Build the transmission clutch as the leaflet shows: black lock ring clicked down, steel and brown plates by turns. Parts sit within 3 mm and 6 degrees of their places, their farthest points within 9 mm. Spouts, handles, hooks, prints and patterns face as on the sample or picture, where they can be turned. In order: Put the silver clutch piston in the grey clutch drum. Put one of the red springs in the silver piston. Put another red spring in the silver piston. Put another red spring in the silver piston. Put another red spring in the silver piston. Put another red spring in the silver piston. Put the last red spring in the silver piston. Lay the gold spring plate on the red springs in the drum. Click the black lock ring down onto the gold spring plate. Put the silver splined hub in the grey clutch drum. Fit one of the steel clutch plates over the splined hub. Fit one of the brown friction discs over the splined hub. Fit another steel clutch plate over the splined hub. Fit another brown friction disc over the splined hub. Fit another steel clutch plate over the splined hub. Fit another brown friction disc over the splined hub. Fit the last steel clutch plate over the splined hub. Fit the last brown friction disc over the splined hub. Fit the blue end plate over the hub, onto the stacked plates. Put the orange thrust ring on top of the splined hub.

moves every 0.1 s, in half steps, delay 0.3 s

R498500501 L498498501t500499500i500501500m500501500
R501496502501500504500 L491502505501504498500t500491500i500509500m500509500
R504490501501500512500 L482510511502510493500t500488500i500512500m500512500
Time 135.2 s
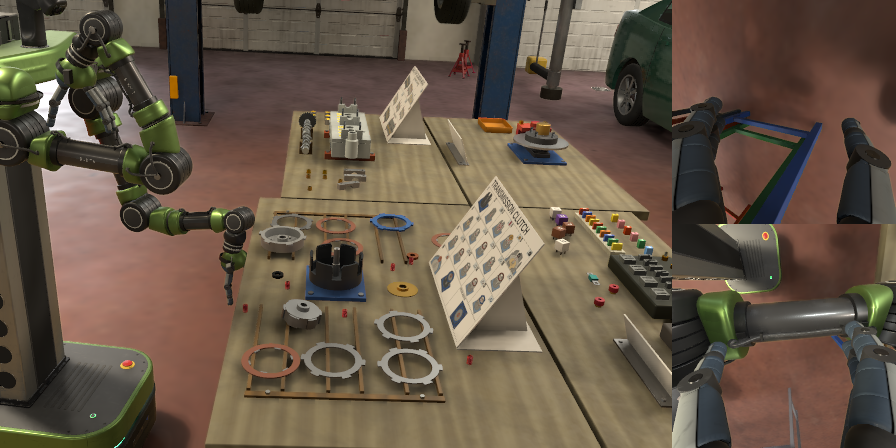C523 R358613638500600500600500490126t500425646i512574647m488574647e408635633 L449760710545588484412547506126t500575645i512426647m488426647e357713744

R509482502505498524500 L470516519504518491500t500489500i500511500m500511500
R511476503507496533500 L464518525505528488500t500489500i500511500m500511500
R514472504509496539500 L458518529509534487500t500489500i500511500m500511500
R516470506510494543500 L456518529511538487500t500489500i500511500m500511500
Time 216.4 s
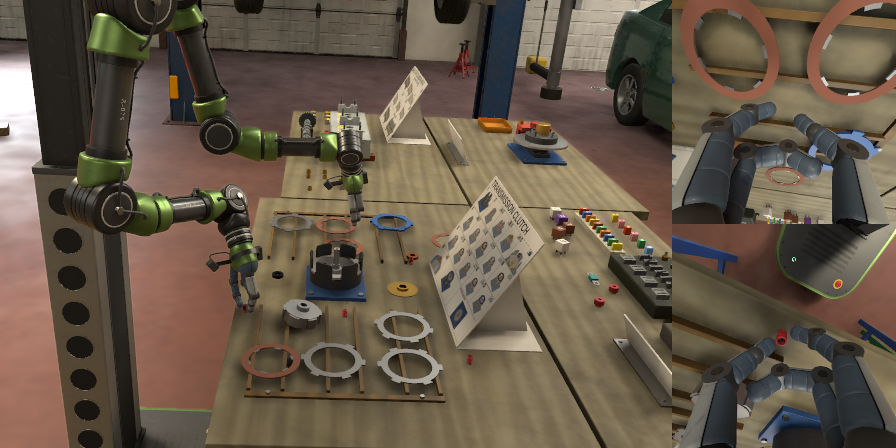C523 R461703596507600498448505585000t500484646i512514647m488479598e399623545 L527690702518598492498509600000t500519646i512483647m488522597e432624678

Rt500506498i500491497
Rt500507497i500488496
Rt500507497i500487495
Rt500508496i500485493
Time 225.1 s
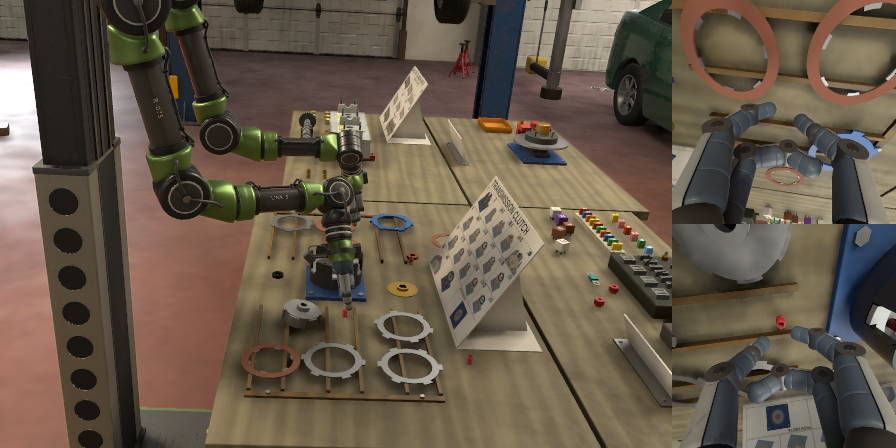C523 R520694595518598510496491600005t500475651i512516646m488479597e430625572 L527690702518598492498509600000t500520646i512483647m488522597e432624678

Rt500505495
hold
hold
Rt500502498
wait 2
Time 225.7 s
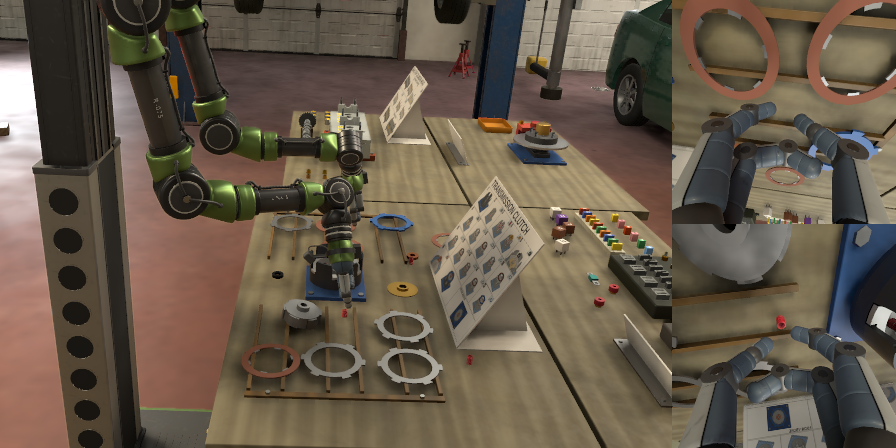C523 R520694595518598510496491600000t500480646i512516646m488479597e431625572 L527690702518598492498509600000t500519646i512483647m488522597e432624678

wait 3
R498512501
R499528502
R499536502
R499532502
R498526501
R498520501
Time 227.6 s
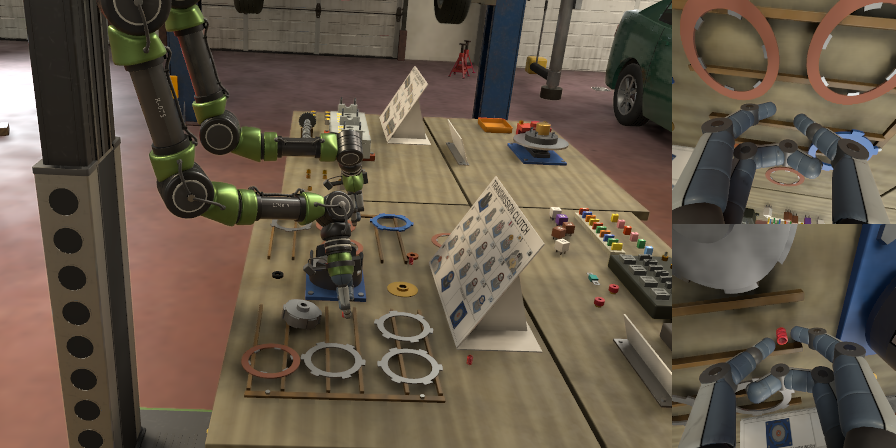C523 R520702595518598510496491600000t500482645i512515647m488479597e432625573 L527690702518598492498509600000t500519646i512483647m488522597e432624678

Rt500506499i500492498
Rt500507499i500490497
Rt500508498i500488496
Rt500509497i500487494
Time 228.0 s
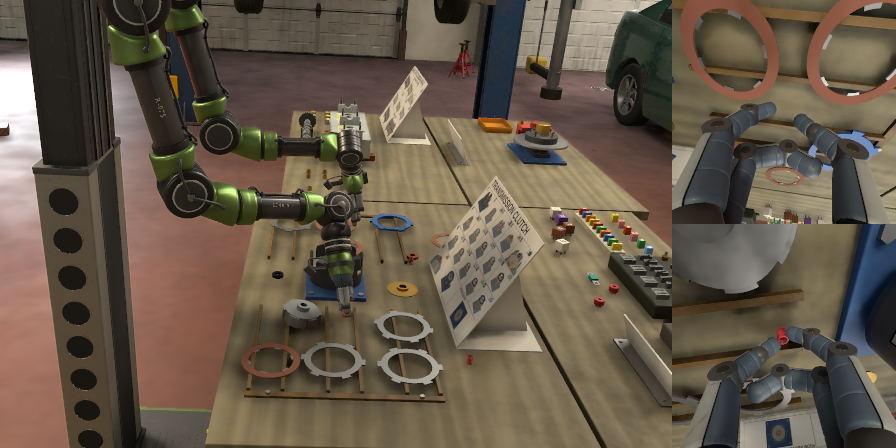C523 R520702595518598510496491600000t500488646i512511647m488479597e432625573 L527690702518598492498509600000t500520646i512483647m488522597e432624678

Rt500509496i500485493
hold
hold
Rt500500499i500498499
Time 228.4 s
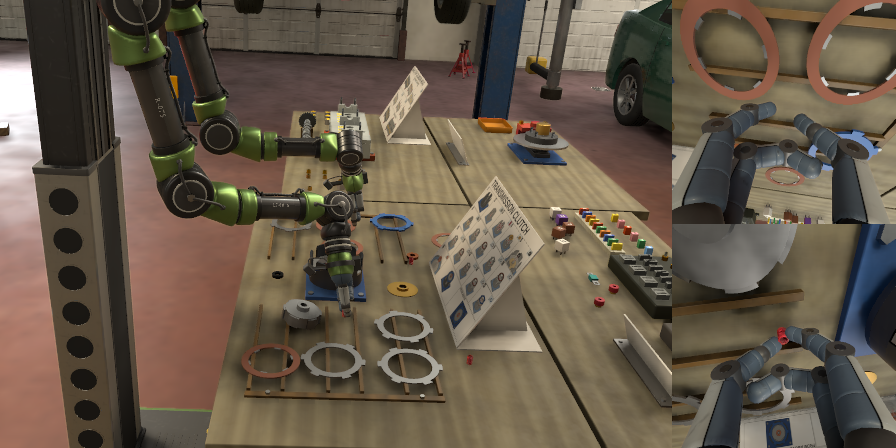C523 R520702595518598510496491600000t500489647i512510648m488479597e432625573 L527690702518598492498509600000t500519646i512483647m488522597e432624678

R498496499t500500498i500496497
R498484499i500495496
R498468501t500503497i500493495
R498450501t500505498i500491496
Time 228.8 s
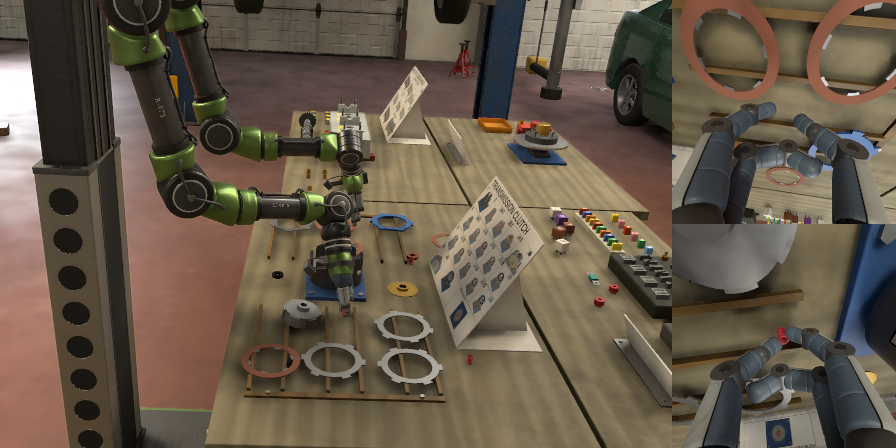C523 R520702595518598510496491600000t500489646i512510648m488479597e432625573 L527690702518598492498509600000t500519646i512483647m488522597e432624678

R499440502500498500500t500507498i500491497
R499430517500494500500
R498424538500490500500
R500424565500488500500
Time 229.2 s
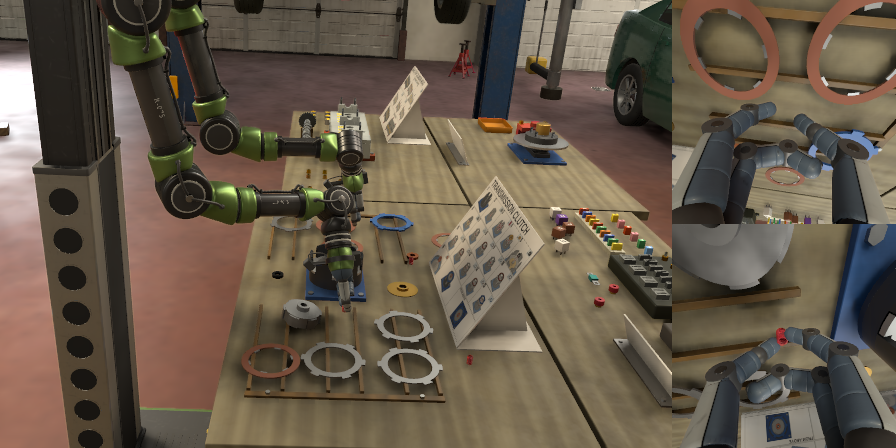C523 R520698595518598510496491600000t500487645i512509645m488479597e431625573 L527690702518598492498509600000t500520646i512483647m488522597e432624678

R500428587500486500500
R500434602500484500500
R500440610500484500500
R502448614502484499500
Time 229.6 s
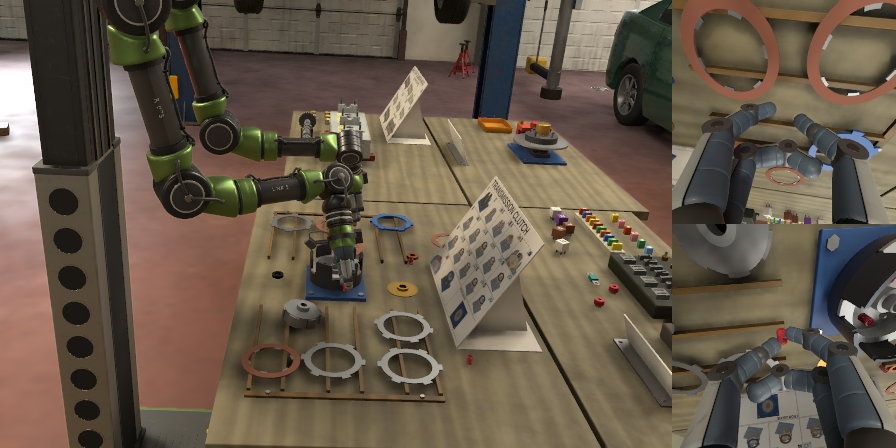C523 R520686601518598510491491599000t500488645i512510646m488479597e431625574 L527690702518598492498509600000t500519646i512483647m488522597e432624678

R500458615502484499500
R500480610502484499500
R499506598500484500500
R500540565501486502500
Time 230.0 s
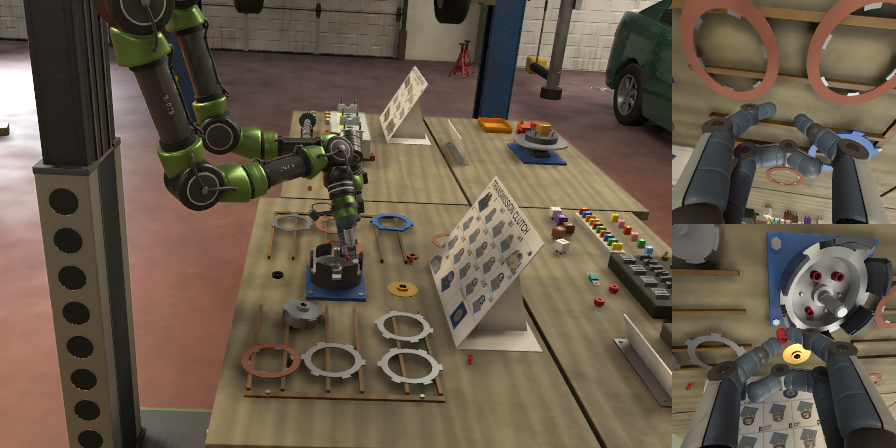C523 R520675619517598512482491598000t500488645i512510646m488479597e436623581 L527690702518598492498509600000t500519646i512483647m488522597e432624678

R499560532500490500500
R498562509502494499500
R498546499502496499500
R497526497
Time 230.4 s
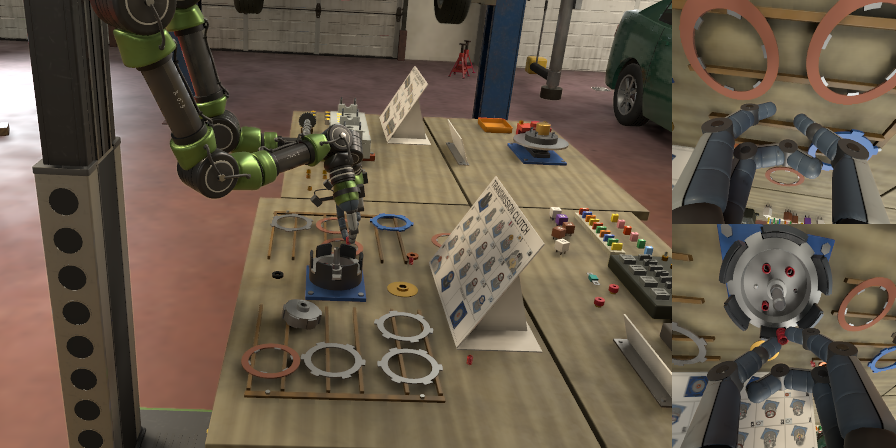C523 R520675636516598513473491596000t500488645i512510646m488479597e442619589 L527690702518598492498509600000t500519646i512483647m488522597e432624678

R497512497
R498504499
hold
hold
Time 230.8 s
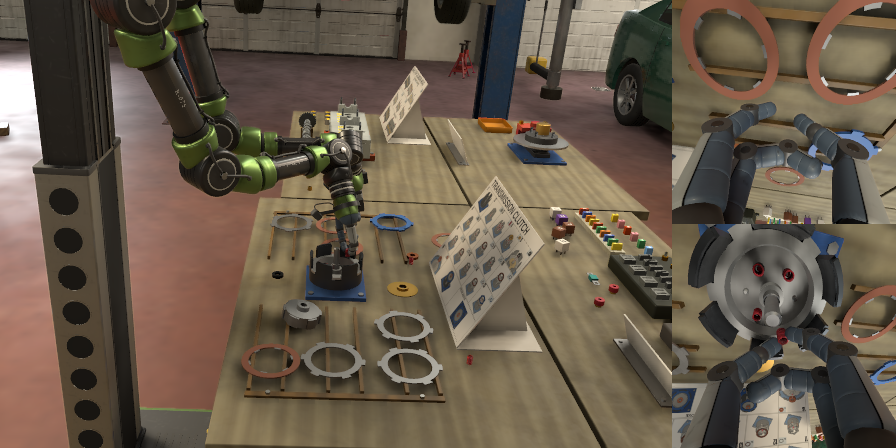C523 R520684637515598514470491595000t500488645i512510646m488479597e442619590 L527690702518598492498509600000t500519646i512483647m488522597e432624678

hold
hold
R498510499
R498522501
R498530501
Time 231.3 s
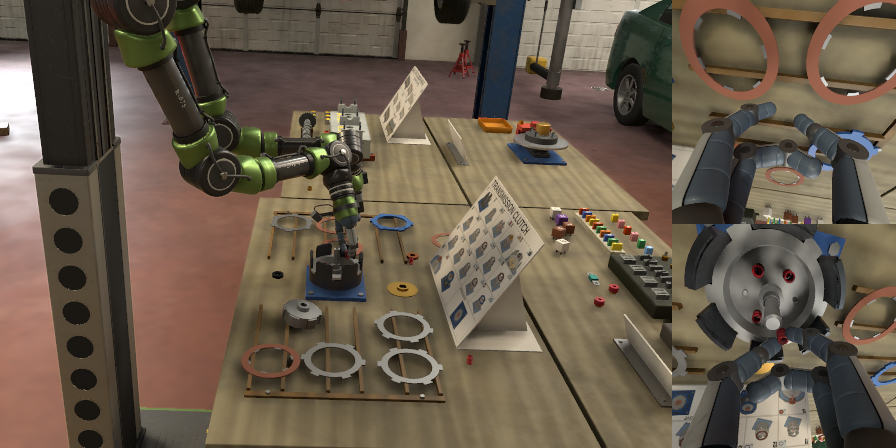C523 R520685637515598514470491595000t500488645i512510646m488479597e442619590 L527690702518598492498509600000t500519646i512483647m488522597e432624678

R498532501
R498528501
R498524499
R498520499
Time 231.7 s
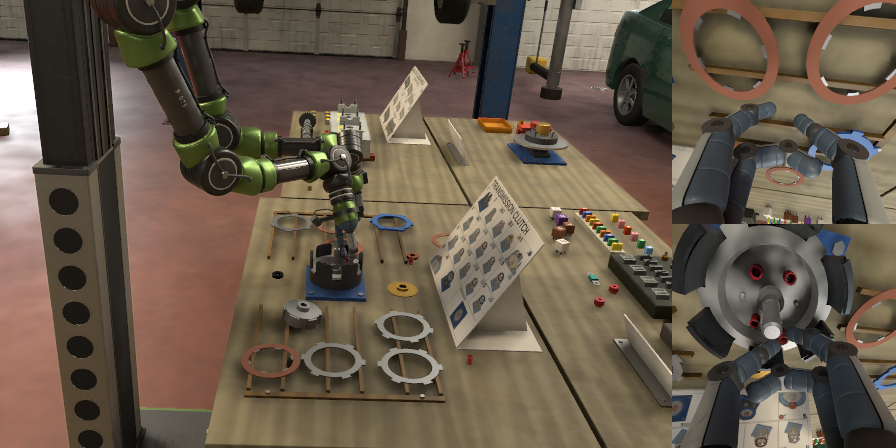C523 R520689638515598514470491595000t500488645i512510646m488479597e442619590 L527690702518598492498509600000t500519646i512483647m488522597e432624678

R499518498
R499512498
hold
hold
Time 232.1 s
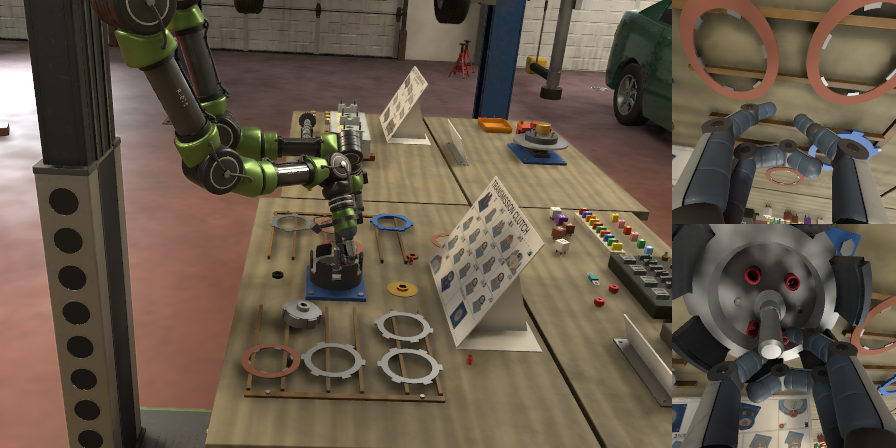C523 R520693638515598514470491595000t500488645i512510646m488479597e443618591 L527690702518598492498509600000t500519646i512483647m488522597e432624678

hold
Rt500492500i500508500
Rt500487499i500509499
hold
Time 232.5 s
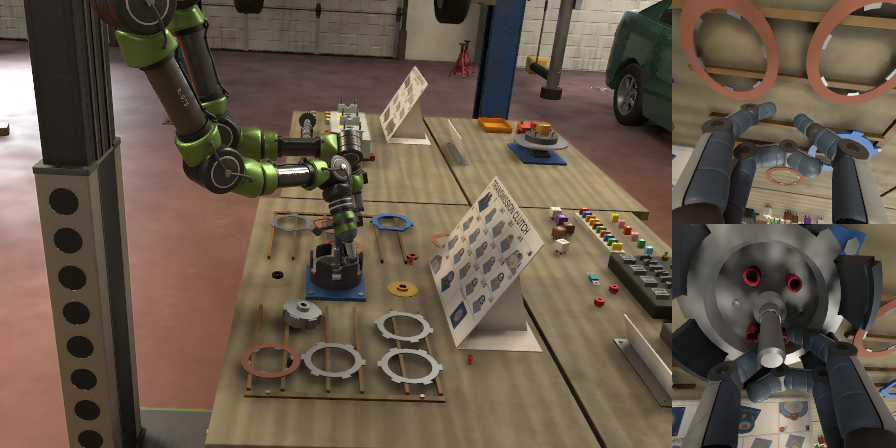C523 R520694638515598514470491595000t500488645i512510646m488479597e444618591 L527690702518598492498509600000t500519646i512483647m488522597e432624678

Rt500493500i500506500
Rt500501501i500501501
Rt500505502i500499502
Ri500498502
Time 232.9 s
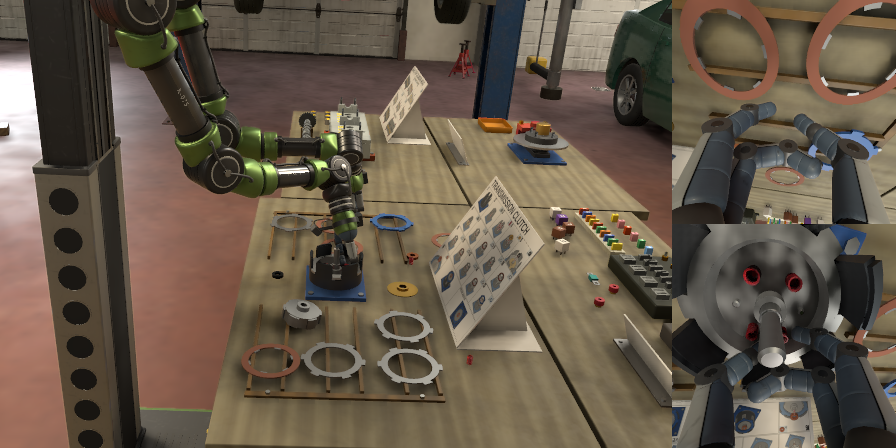C523 R521694638515598514470491595003t500477644i512517645m488479597e444618591 L527690702518598492498509600000t500519646i512483647m488522597e432624678

Rt500504501i500497502
Ri500498501
Ri500499499
Ri500501499
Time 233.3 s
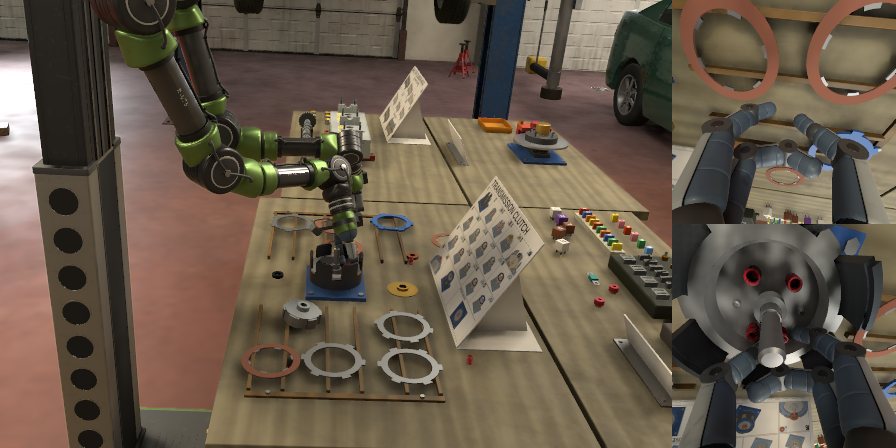C523 R520694638515598514470491595000t500481646i512517647m488479597e444618591 L527690702518598492498509600000t500520646i512483647m488522597e432624678

Ri500501499
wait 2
R498468499
R498434499
R499398496
R501384487500496500500
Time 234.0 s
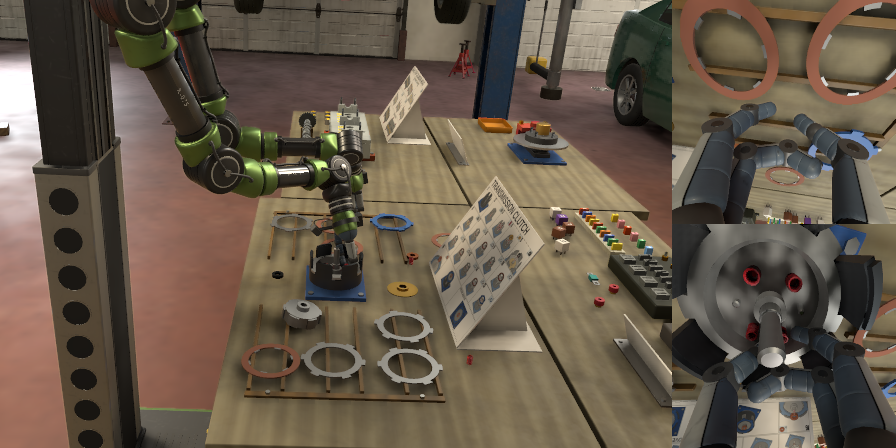C523 R521694638515598514470491595000t500483646i512516647m488479597e444618591 L527690702518598492498509600000t500519646i512483647m488522597e432624678

R510406454500490500500
R523442414500484500500
R531484385500482500500
R536512371500480500500
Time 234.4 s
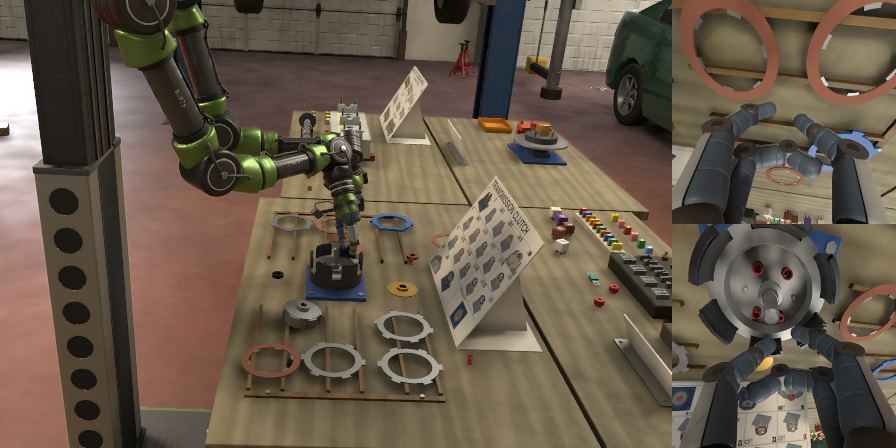C523 R521678637515598515469491595000t500483646i512516647m488479597e441620588 L527690702518598492498509600000t500519646i512483647m488522597e432624678

R537530369500480500500
R538536371500480500500
R538540372498480499500
R536540373498480499500
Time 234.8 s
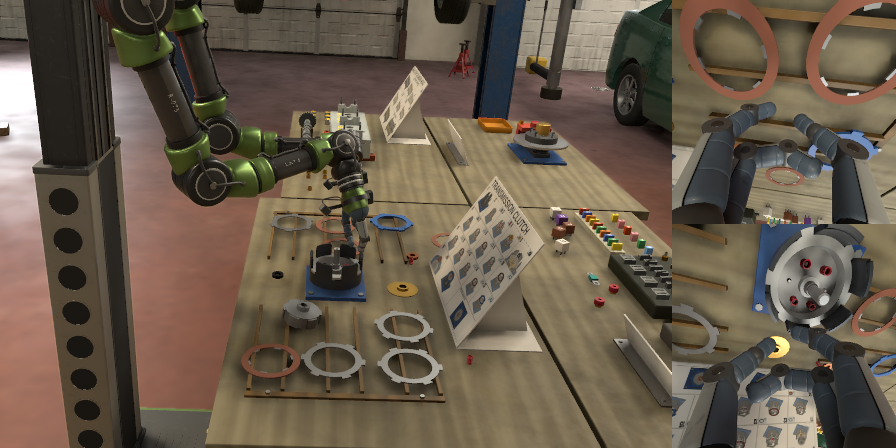C523 R526674621513598516460490591000t500483646i512516647m488479597e439622581 L527690702518598492498509600000t500519646i512483647m488522597e432624678

R536540373499480498500
R534540374499480498500
R532538380499482498500
R528532394499484498500
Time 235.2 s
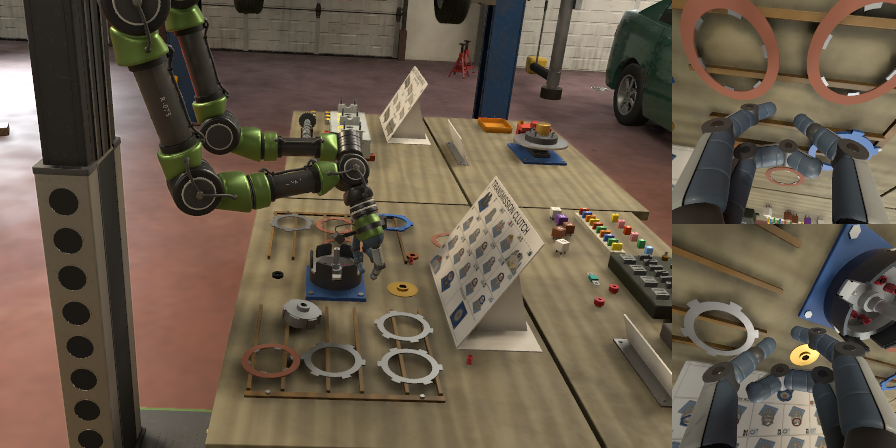C523 R532681599511598518449490586000t500483646i512516647m488479597e437623574 L527690702518598492498509600000t500519646i512483647m488522597e432624678

R522524419499488498500
R515516444498490499500
R508508469
hold
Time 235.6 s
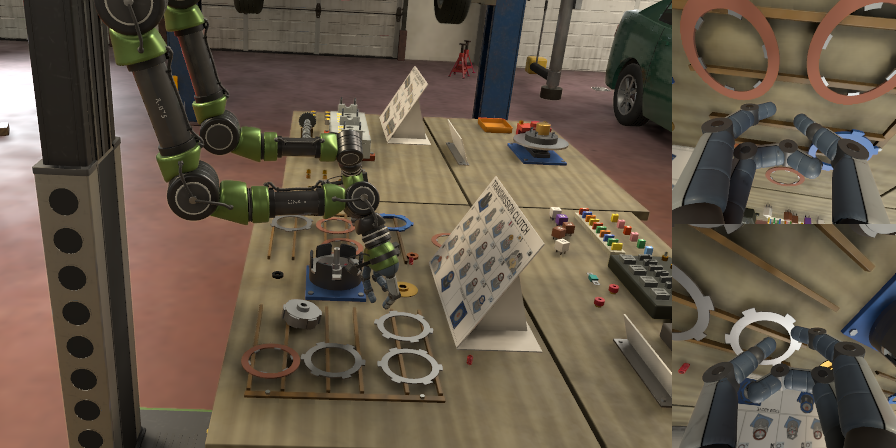C523 R539688579509598519440490579000t500483646i512516647m488479597e438624569 L527690702518598492498509600000t500519646i512483647m488522597e432624678

hold
hold
hold
hold
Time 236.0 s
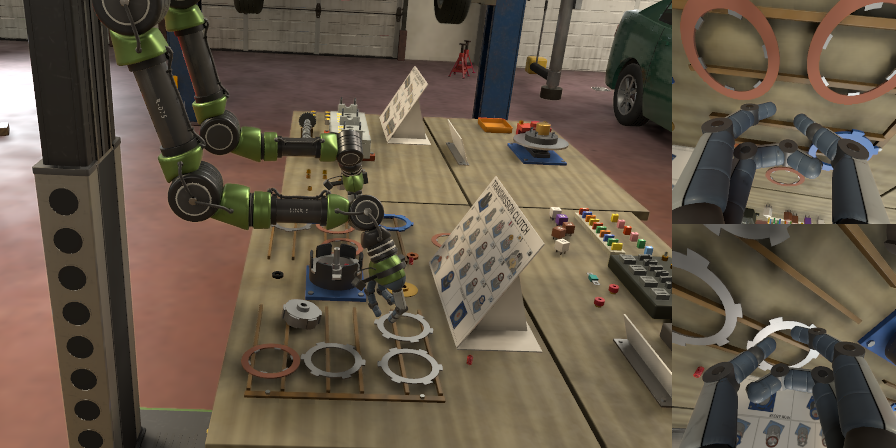C523 R541690571508598519436491577000t500483646i512516647m488479597e439623567 L527690702518598492498509600000t500519646i512483647m488522597e432624678

hold
R499498502
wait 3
B501500500
B507504500
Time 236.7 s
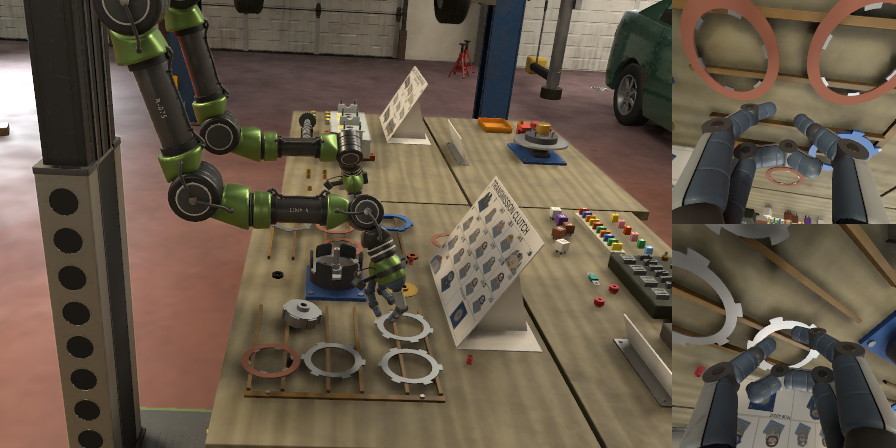C523 R541690572509598518437491577000t500483646i512516647m488479597e439623567 L527690702518598492498509600000t500519646i512483647m488522597e432624678

B518512500
B530520500
B540525500
B545528500
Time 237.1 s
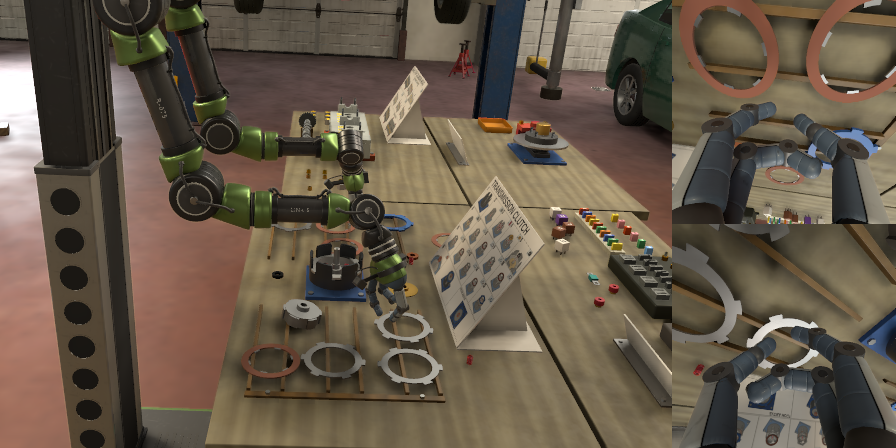C523 R542690572509598519436491577000t500483646i512516647m488479597e440623568 L529689703519598492498509600000t500519646i512483647m488522597e433624679

B545529500
B541526499
B532520499
R488494493502500499500 B520513500
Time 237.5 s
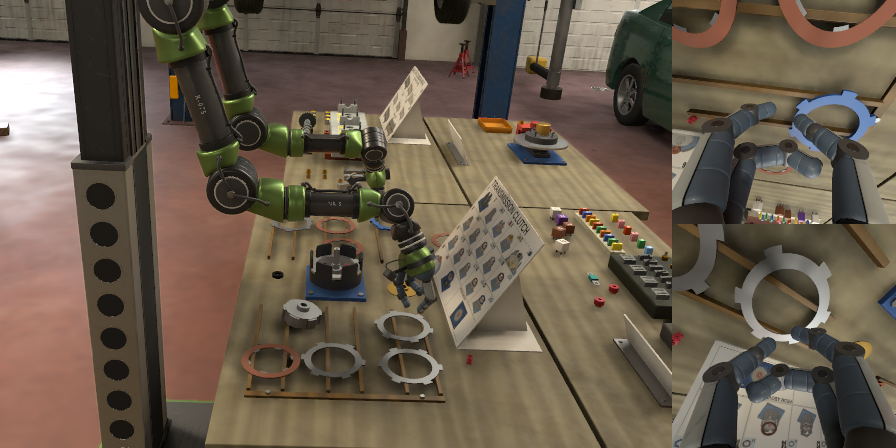C523 R560690585508598518437491577000t500483646i512516647m488479597e456623579 L547691715518598492498509600000t500519646i512483647m488522597e449624689

B508505500
hold
hold
hold
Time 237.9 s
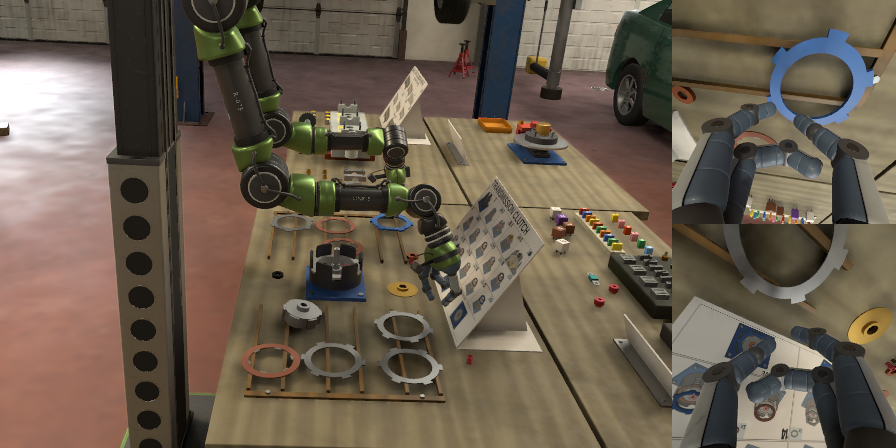C523 R573690593508598518437491577000t500483646i512516647m488479597e469623588 L559691724518598491498509600000t500520646i512483647m488522597e462624699

hold
hold
hold
hold
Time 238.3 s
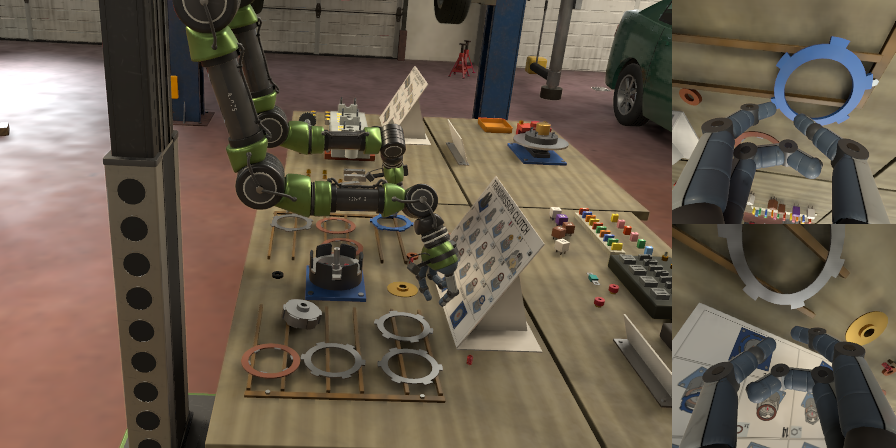C523 R571690592508598519437490577000t500483646i512516647m488479597e470623588 L558690722519598492498509600000t500519646i512483647m488522597e463624699

hold
hold
hold
hold
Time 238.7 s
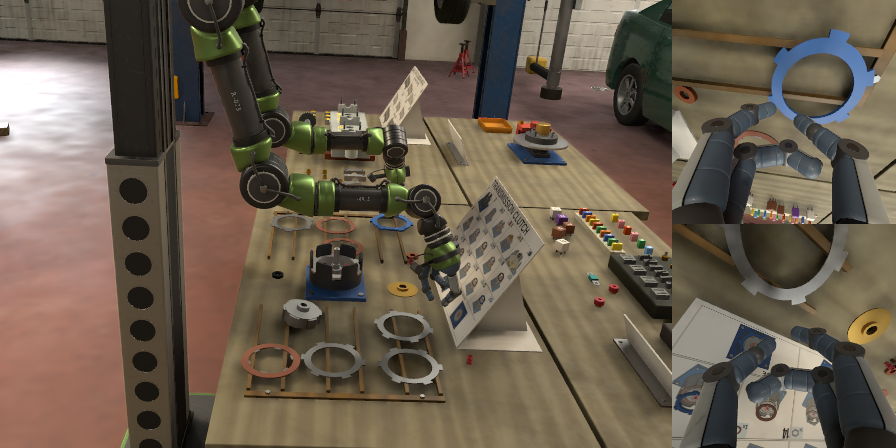C523 R572690592508598519437490577000t500483646i512516647m488479597e470623588 L559690723518598492498509600000t500519646i512483647m488522597e463624699

hold
R492502471
R487506439
R491510403
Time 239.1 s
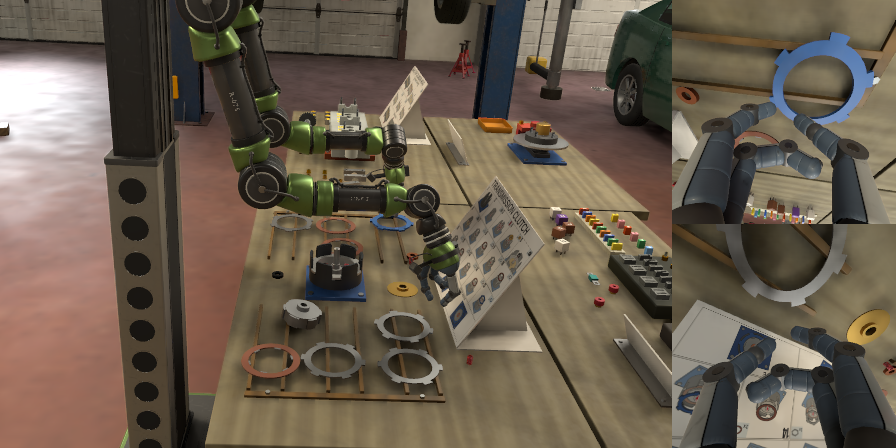C523 R572690592508598519437490577000t500483646i512516647m488479597e470623588 L559690723518598492498509600000t500519646i512483647m488522597e463624699

R506512384
R527514376
R546512378
R557510394
